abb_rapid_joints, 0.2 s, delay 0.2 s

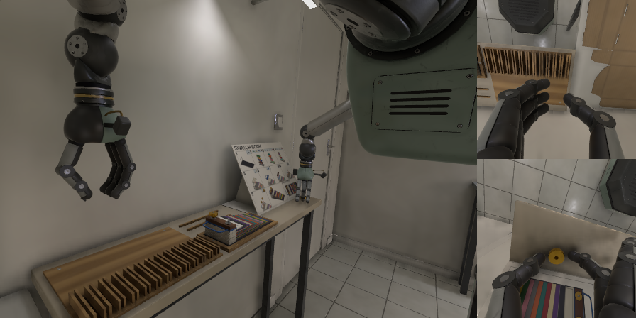R joints 88 65 -122 70 -57 10 -13, 486 -576 838, 0 0 -100, -37 93 0, 35, tips 0 -27 145, 23 101 131, 0 26 146, -23 99 133. L joints 123 55 -128 112 -74 13 53, 484 333 1041, -1 0 -100, -1 100 0, 21, tips 0 20 144, 23 -19 147, 0 -19 147, -23 -18 146. Torso joints 802. Base. Camera 28 496 1166, 63 -77 -14, -77 -64 5
T_ROB_R: MoveAbsJ [87.9,65.3,-122.4,70.4,-56.7,10.0,-13.4], vmax, fine, tool0;
T_ROB_R: g_MoveTo 35.2;
T_ROB_R: Set_thumb [0.0,-27.3,144.7];
T_ROB_R: Set_index [23.0,100.6,131.1];
T_ROB_R: Set_middle [0.0,25.6,146.3];
T_ROB_R: Set_ring [-23.0,98.5,132.8];
T_ROB_L: MoveAbsJ [123.0,54.9,-128.4,111.5,-73.7,13.5,53.0], vmax, fine, tool0;
T_ROB_L: g_MoveTo 21.4;
T_ROB_L: Set_thumb [0.0,20.2,144.4];
T_ROB_L: Set_index [23.0,-19.2,146.6];
T_ROB_L: Set_middle [0.0,-19.0,146.6];
T_ROB_L: Set_ring [-23.0,-18.5,146.2];
Set_torso [802.3];
Set_base [0.0,0.0,0.0];

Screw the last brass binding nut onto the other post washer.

T_ROB_R: MoveAbsJ [87.8,65.2,-122.4,70.3,-56.7,10.1,-13.5], vmax, fine, tool0;
T_ROB_R: g_MoveTo 15.4;
T_ROB_R: Set_thumb [0.0,-15.5,144.7];
T_ROB_R: Set_index [23.0,102.9,128.9];
T_ROB_R: Set_middle [0.0,14.6,146.3];
T_ROB_R: Set_ring [-23.0,102.4,129.1];
T_ROB_L: g_MoveTo 21.6;
T_ROB_L: Set_thumb [0.0,20.3,144.3];
T_ROB_L: Set_index [23.0,-19.3,146.5];
T_ROB_L: Set_ring [-23.0,-18.1,146.1];
